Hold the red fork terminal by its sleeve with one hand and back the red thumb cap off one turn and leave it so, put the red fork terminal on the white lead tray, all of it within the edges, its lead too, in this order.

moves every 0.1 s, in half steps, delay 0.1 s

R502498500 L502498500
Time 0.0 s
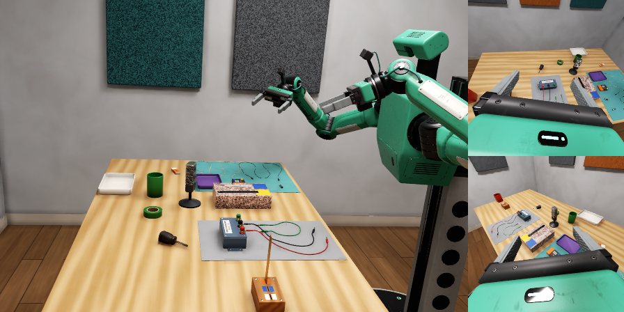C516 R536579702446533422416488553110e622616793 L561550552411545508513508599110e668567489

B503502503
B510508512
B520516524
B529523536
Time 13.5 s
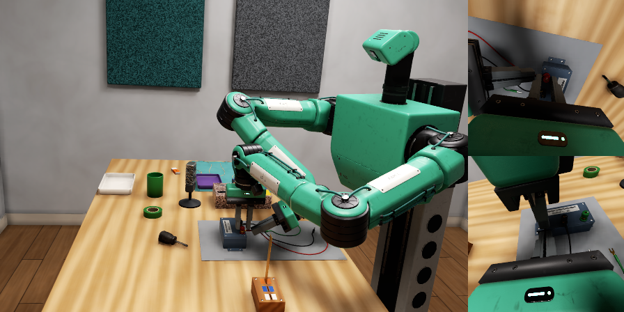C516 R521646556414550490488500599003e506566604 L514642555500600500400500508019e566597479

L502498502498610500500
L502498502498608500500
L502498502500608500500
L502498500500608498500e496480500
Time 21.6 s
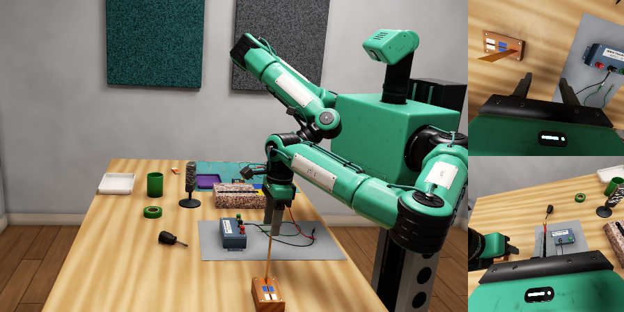C516 R526595557422561490488500599003e515520624 L532624518492600499481500598058e596583449

R498444504e508476528 L520486486494500532500
R498444504e510478528 L508492492494498532500
R498440504500502500500 L498494496494498532500
R496436506 L494494502494500532500
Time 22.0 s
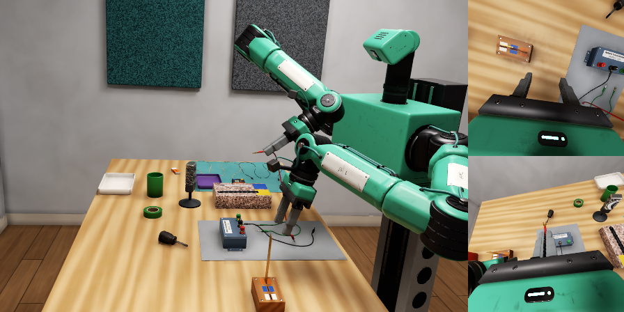C516 R526583557422561490488500599003e517514630 L536621514470595494480500598058e608583443

R486430510500502500500e524462544 L494494502494500532500
R478428516500504500500e534452552 L496494502494500528500
R472428522500506500500e526464554 L498494502496500522500
R464430526500506500500 L498496502496500516500
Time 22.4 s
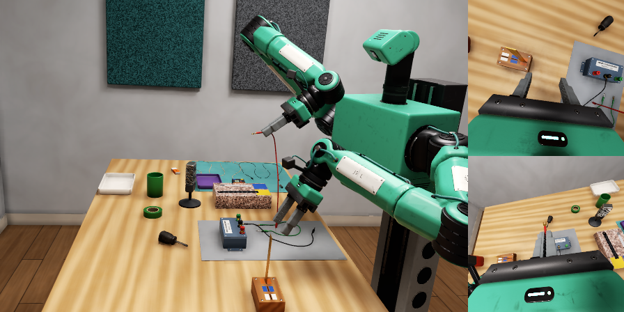C516 R523569558422562492489500599003e522507639 L535621513450586490480500598058e613585442

R452436532500508502500
R442448538500510502500
R436464542498512500500
R428476548498514500500
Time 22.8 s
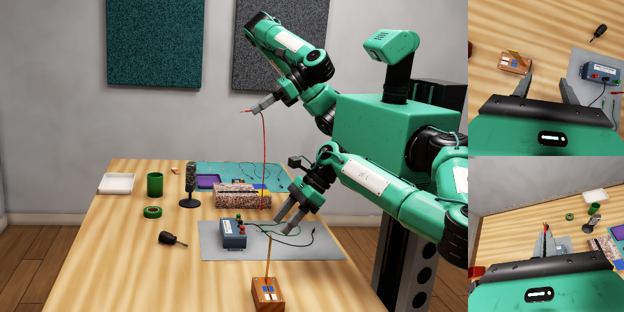C516 R514556564421562496495499600003e523505650 L535620513444582488480500598058e614586441

R420488552500514502500e486520552
R418498554500514502500e488520550
R416498556500514500500
R416498556500514500500
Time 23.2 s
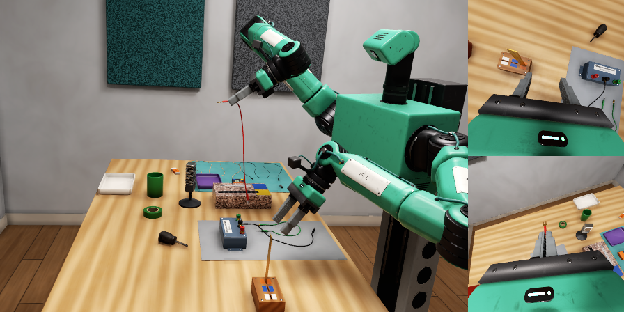C516 R497554574421561504505500600003e521508662 L535620513444582488480500598058e614586441

R416498554500516502500
R414500553500516502500
R414498553500516500500e492522532
R416498556500514500500e494520530
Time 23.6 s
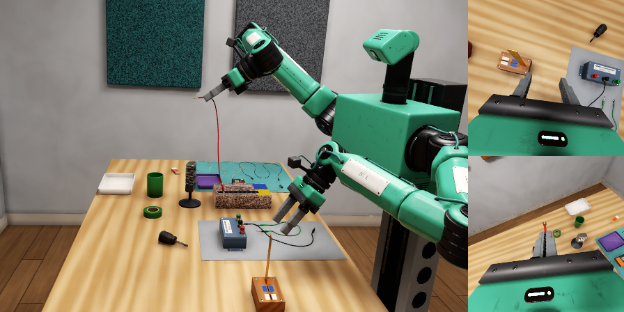C516 R479554585422561512516500599003e518514671 L535620513444582488480500598058e614586441

R418498556500514502500e492520526
R418498558500516502500e490522524
R422498560500516500500e492522520
R426498564500514500500e494520522
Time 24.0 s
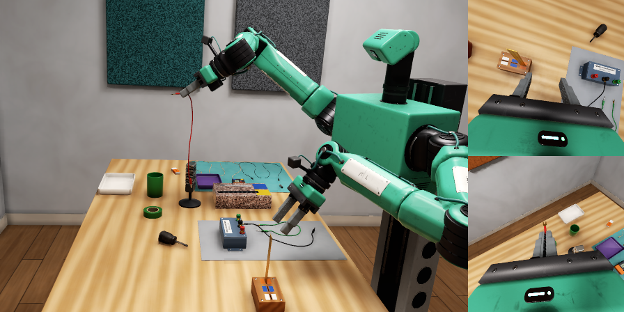C516 R461554597424562521527500596003e517518677 L535620513444582488480500598058e614586441

R428498568500514502500e496520522
R432498572500514502500e496518522
R436498574500516502500e492528522
R438496576500516500500e490530522
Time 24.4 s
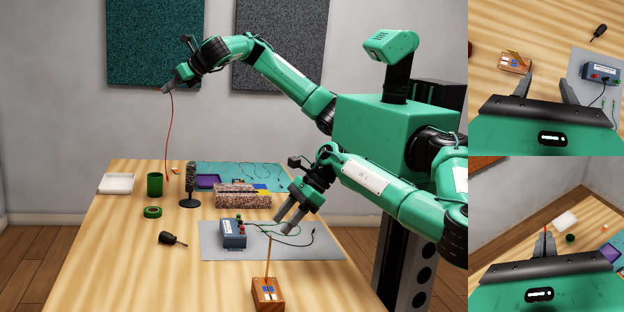C516 R445554610427562529537500593003e516522682 L535620513444582488480500598058e614586441

R442498580500514500500e494526522
R446498584500514502500
R447498588500514502500
R449498586500516500500
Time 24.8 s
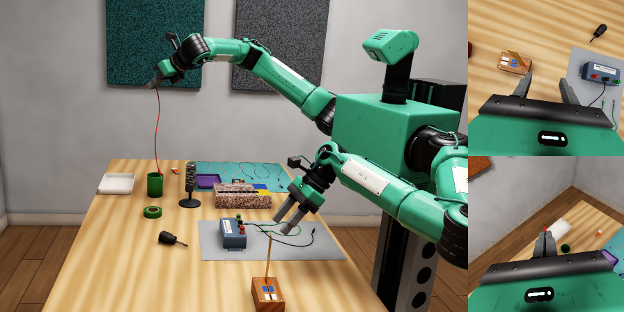C516 R432554627430562537547500588003e515527688 L535620513444582488480500598058e614586441

R449498588500516500500
R449498586502514500500e500510510
R449496588502514502500
R449494586500516502500
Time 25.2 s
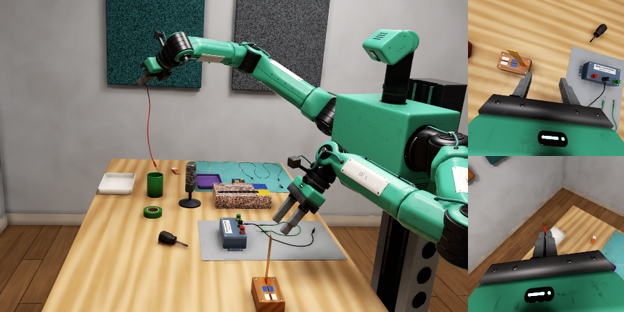C516 R421554645435562544556500583003e515531693 L535620513444582488480500598058e614586441

R449498588500516502500
R449498586500514502500
R454498584500514500500
R458496576500512500500e488504484
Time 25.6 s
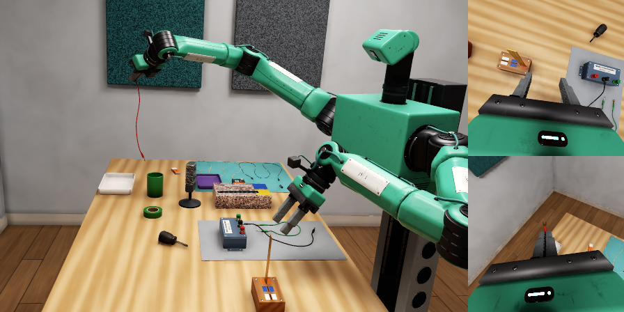C516 R409554664440562551565500576003e514534693 L535620513444582488480500598058e614586441

R462496566502512502500
R468496556502510502500
R472502550500508502500
R476518542500506502500 L502498500
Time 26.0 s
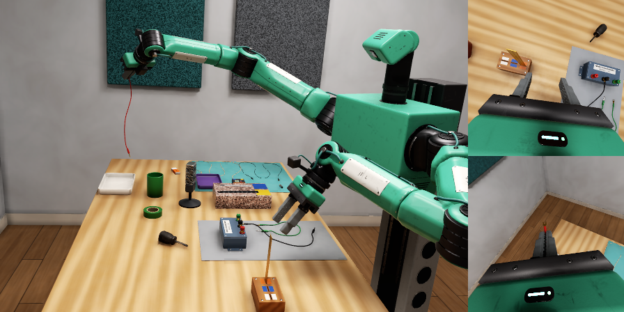C516 R401554678445562556571500570003e512535691 L535620513444582488480500598058e614586441

R482548534500506500500
R488566526500504500500
R494572518500504500500
R498558508
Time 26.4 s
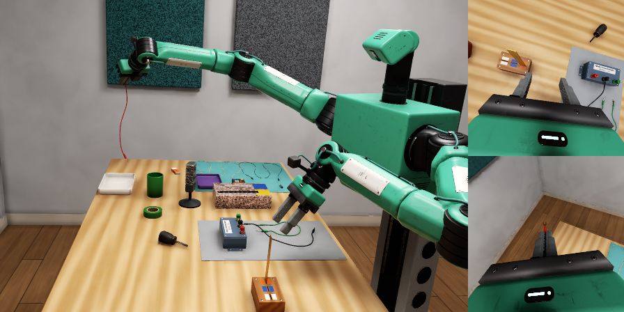C516 R396563686447562558574500567003e510540691 L535620513444582488480500598058e614586441

R502528502
hold
hold
hold
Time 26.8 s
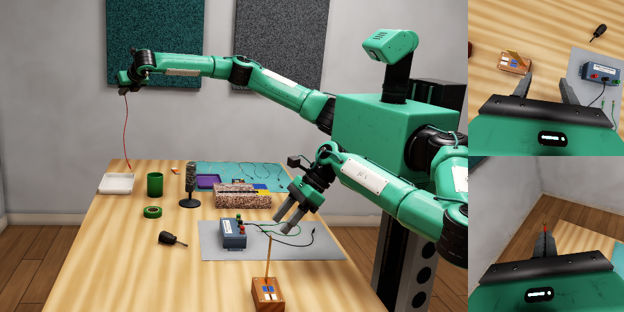C516 R395571687448562559575500566003e510543692 L535620514444582488480500598058e614586441

hold
hold
R504496498
hold
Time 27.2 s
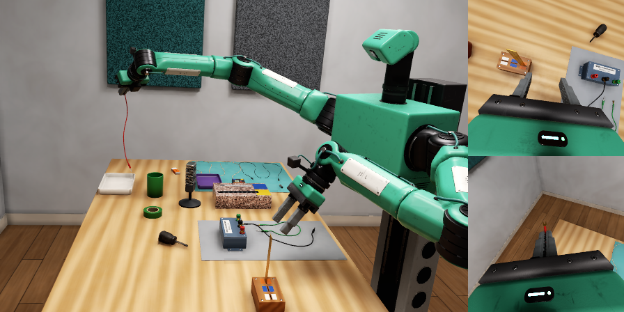C516 R395571687448562559575500566003e510543692 L534620514444582488480500598058e614586441

R504494498
hold
hold
hold
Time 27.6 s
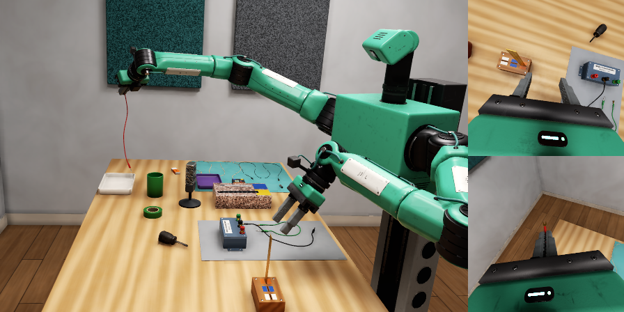C516 R395570687448562559575500566003e510543692 L535620514444582488480500598058e614586441

hold
hold
R504504500
R506514500
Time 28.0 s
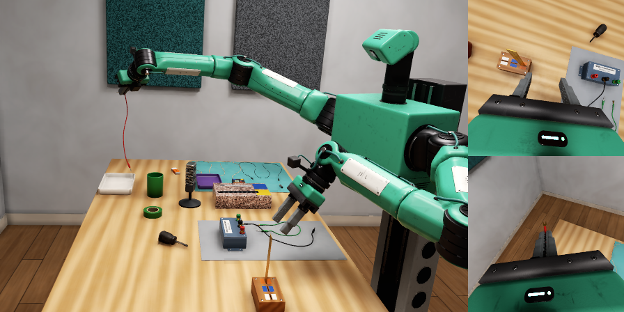C516 R395571687448562559575500566003e510543692 L535620514444582488480500598058e614586441

R506530502
R506542502
R508552500
R510558496
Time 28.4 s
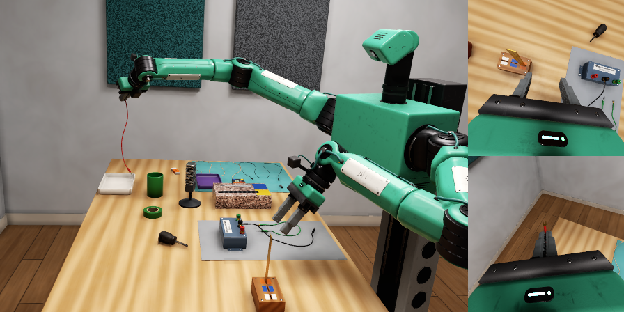C516 R396578687448562559575500566003e510545694 L535620514444582488480500598058e614586441

R514562490498500498500e494534508
R516568486e494534506
R516572484496500498500
R514574482496500498500
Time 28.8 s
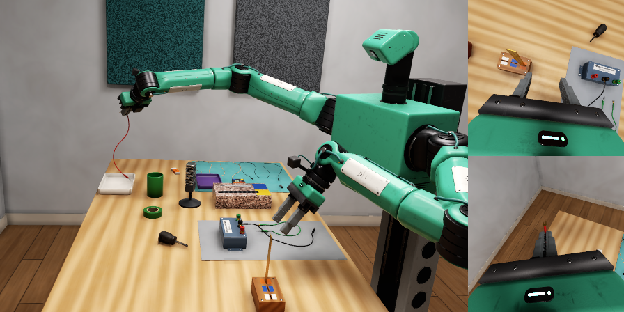C516 R398594685449563558575500566003e509552697 L535620514444582488480500598058e614586441

R510572478496502496500
R504572478498504496500
R500572476496504496500
R498574476496504498500
